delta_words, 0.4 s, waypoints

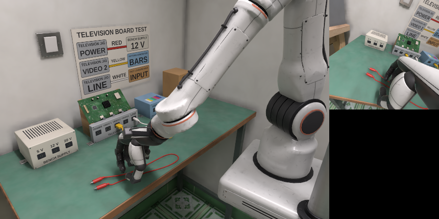R -118 474 558, -22 97 -14, -55 0 83, 8, tips 24 45 155, 25 88 157, 9 61 106, -14 57 94, -30 55 85. Base. Camera 508, 0 41 91, 100 0 0

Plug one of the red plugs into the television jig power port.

R right 0 cw 1 close 1t500500500i500499500m500500500l500500500 B526536500
